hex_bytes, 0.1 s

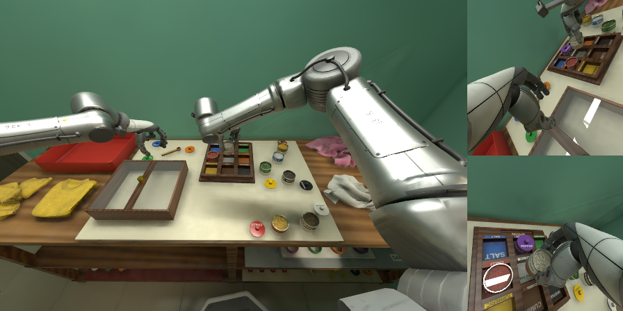R -23 438 562, 0 100 0, 69 0 72, 47, tips 13 18 134, 26 81 136, 6 81 135, -11 47 60. L -310 394 479, 1 100 0, -52 1 -85, 50, tips 13 -18 134, 26 -84 135, 7 -84 135, -11 -43 71. Base. Camera 566, 0 67 74, 100 0 0

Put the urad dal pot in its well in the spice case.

8037FE7FD80F7EE816B1680080080080080080080080080080080080080080080080080080085B800800800800800800800800800800800800800800800
